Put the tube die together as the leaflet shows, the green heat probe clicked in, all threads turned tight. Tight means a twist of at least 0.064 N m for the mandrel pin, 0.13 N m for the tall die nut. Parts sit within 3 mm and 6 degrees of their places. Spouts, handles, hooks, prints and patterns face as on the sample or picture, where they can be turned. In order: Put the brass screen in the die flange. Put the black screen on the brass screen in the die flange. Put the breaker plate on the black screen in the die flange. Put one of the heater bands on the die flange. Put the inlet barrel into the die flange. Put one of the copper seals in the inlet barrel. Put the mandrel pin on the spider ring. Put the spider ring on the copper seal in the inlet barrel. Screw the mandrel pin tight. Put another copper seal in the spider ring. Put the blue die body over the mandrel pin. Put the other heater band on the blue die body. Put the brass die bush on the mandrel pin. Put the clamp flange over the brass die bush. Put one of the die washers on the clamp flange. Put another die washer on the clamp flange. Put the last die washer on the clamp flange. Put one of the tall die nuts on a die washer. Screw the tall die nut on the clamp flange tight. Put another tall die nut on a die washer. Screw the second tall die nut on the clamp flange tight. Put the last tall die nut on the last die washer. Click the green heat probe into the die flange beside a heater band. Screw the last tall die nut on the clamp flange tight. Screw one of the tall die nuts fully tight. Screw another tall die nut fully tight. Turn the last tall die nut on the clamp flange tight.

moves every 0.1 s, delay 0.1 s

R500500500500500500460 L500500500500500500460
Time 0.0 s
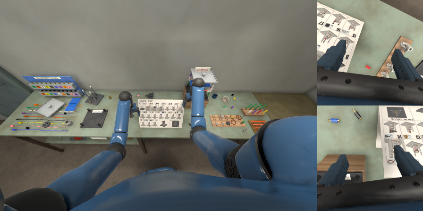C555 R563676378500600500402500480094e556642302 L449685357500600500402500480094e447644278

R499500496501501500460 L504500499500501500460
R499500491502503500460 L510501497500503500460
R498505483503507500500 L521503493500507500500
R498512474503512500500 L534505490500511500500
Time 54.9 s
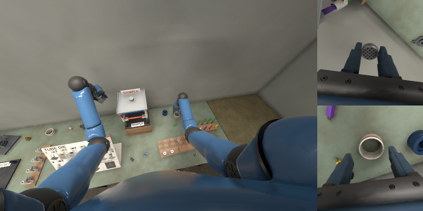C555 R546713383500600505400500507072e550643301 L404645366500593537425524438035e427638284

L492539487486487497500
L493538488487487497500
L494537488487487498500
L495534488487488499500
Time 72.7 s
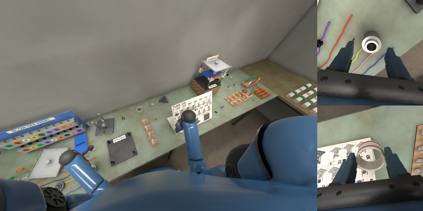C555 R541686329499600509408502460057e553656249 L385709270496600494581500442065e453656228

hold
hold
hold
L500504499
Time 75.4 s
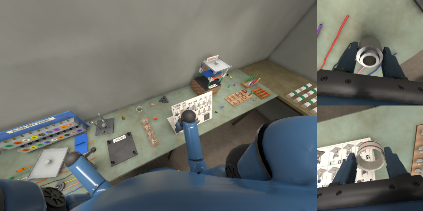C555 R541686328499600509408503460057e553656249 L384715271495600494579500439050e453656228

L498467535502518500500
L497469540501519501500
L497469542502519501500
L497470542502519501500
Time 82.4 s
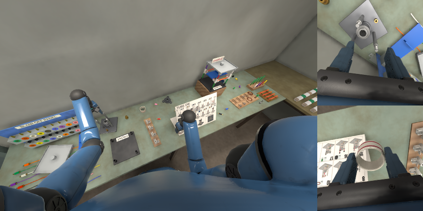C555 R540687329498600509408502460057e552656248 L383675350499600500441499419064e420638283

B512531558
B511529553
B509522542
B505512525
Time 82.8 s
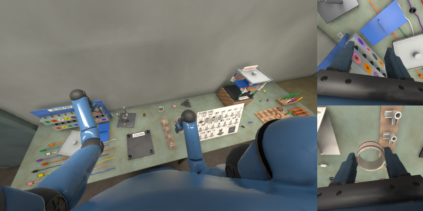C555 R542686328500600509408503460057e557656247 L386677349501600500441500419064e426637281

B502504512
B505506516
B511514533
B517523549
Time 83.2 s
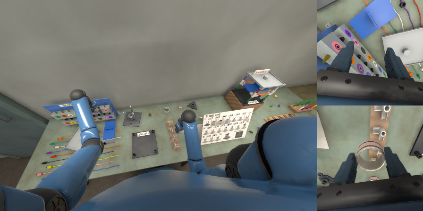C555 R540686329498600509408502460057e551656249 L383674350499600500441500419064e419638283

B520528557
B521529558
B517524550
B512516535
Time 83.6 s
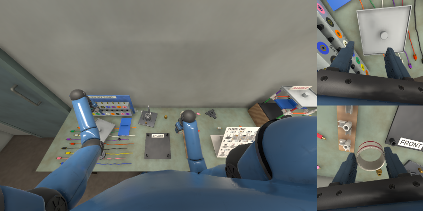C555 R542686328499600509408503460057e558656246 L386677349501600499441500419064e426637281

B504507516
hold
hold
L501499500
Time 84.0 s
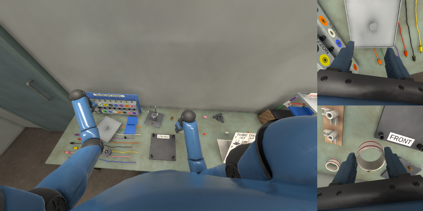C555 R541686329499600509408502460057e552656250 L384675350500600500441500419064e420638282

hold
hold
hold
hold
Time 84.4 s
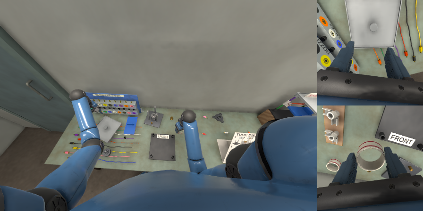C555 R541686328499600509408503460057e554656249 L385676349500600500441500419064e421638281

hold
hold
R496497503501499500500
R488494508502497501500
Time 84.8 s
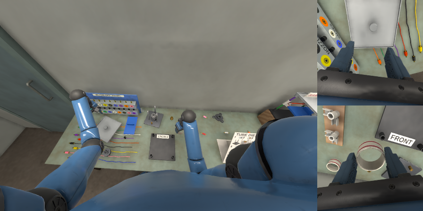C555 R541686329499600509408502460057e552656250 L384675350500600500441500419064e420638282

R479488516503494501500
R472484523505492502500
R467482527505491502500
R464483530505491502500
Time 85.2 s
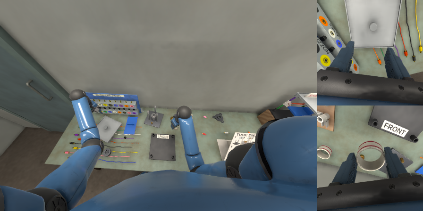C555 R531681336496599515413503451057e552656256 L385676350500600500441500419064e421638281

R464484532504492502500
R464486533502493501500
R464488534501493500500
R464490534499494500500
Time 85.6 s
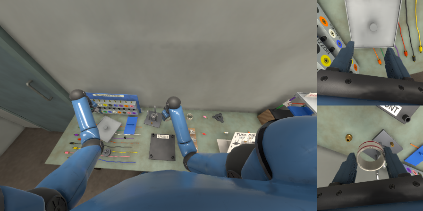C555 R515674351492598518419504441057e545654272 L384675350500600500441500419064e420638282

R464495533496495499500
R465500532494495498500
R468506529494496497500
R472510524494497497500
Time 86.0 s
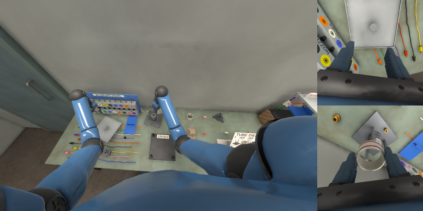C555 R499673365494599510424502435057e535647290 L384676350500600500441500419064e421638281

R479509517495497498500
R488506510497498499500
R495502504
hold
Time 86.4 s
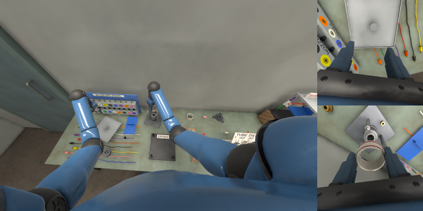C555 R491677371497600504427500432057e528639300 L385676349500600500441500419064e421638281

hold
R501500499499500500500
hold
hold
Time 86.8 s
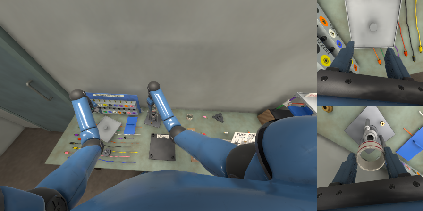C555 R491677372497600503427500432057e528639301 L384676350500600500441500419064e420638282

hold
hold
R500506500
R499514500
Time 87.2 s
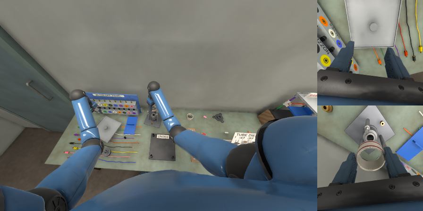C555 R491677372497600503427500432057e528639301 L384676350500600500441500419064e421638281

R499525499
R499534499
R500539500
R500538500
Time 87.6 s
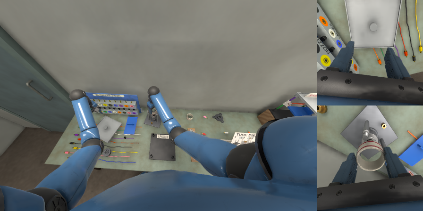C555 R490690372497600503427499432057e528640300 L384676350500600500441500419064e421638281

R500531499
R500523499
R500518500
R500515500
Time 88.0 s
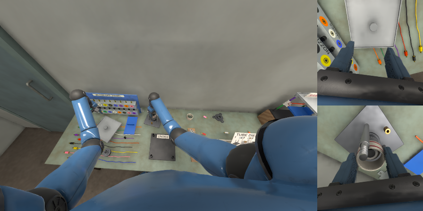C555 R490703371497600503427499432057e529641299 L384676350500600500441500419064e421638281

R500514500
R500514500
R500513500
R500513499
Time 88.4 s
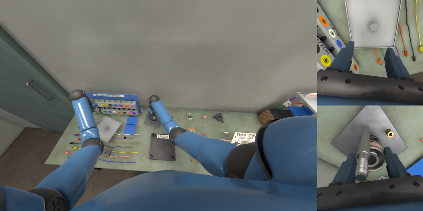C555 R490709372497600503427499432057e529640299 L384676350500600500441500419064e421638281

R500512499
R500510500
R501506500
hold
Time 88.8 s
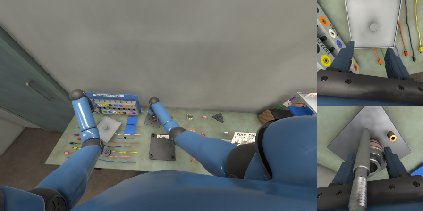C555 R490715372497600503427500432057e528640300 L384676350500600500441500419064e421638281

hold
hold
R500500499500500500510
R500500499500500500505
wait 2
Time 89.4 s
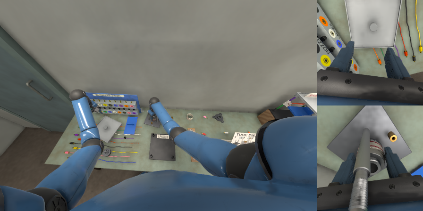C555 R490715371497600503427500432065e528640300 L384676350500600500441500419064e421638281

R500496500 L502499496501501500500
R500490500 L504499491502504501500
R500478500 L509499483504508503500
R500465500 L514499473507511505500
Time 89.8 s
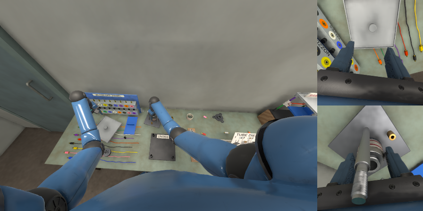C555 R490712371497600503427500432062e529640299 L386675347499600502438501422064e422639279

R500454500 L517497466508514505500
R501449499 L519496463507516506500
R500450495500500500460 L520495462506516506500
R498454489500501500500 L520494461505517506500
